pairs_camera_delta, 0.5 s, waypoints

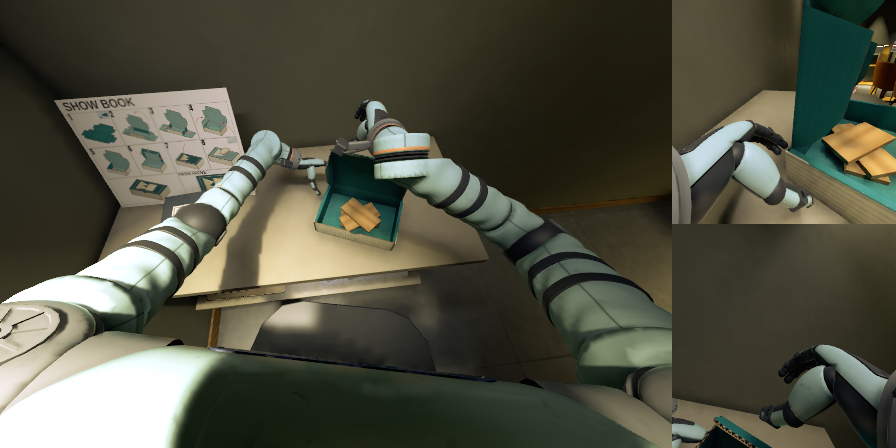R 45 -206 482, -35 -9 93, 26 -97 1, 42, tips 13 12 105, 17 67 105, 4 67 106. L -27 -120 700, 44 80 41, -76 57 -30, 60, tips 13 -3 105, 18 -75 106, 3 -76 105. Base. Head 6 56. Camera 603, -1 -47 -88

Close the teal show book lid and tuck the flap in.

R: position x=-1 y=+0 z=+1 grip=-1 thumb thumb_x=+0 thumb_y=+0 thumb_z=+0 middle middle_x=+0 middle_y=+0 middle_z=+0 | L: position x=+1 y=+12 z=-2 rotation rx=+0.1 ry=-0.1 rz=+0.0 grip=+1 index index_x=+0 index_y=+0 index_z=+0 | base forward=+0 left=+0 turn_left=+0.0
